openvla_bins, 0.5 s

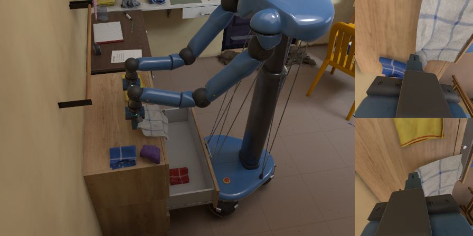R -259 -114 1854, -10 72 69, 98 -5 20, 2. L -223 44 1707, -11 72 69, 98 -5 20, 1. Base. Camera 2124, 1 -71 -71

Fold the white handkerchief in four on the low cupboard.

105 139 132 129 132 125 13 106 138 133 129 132 124 5 128 128 128
